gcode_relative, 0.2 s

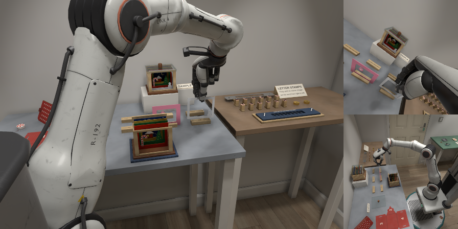R 600 -392 121, 5 -1 -100, 100 2 5, 0, tips 21 57 176, 33 75 178, 9 74 178, -14 57 89, -30 56 79. Base. Camera -224 -147 450, 89 -14 -43, -16 -99 -2

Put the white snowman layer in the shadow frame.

G91 G1 X-12.0 Y14.0 Z33.4
M100 (index) -0.1 -1.1 -0.2
M100 (ring) 0.1 0.9 -2.5
M100 (little) -0.3 0.4 -1.4
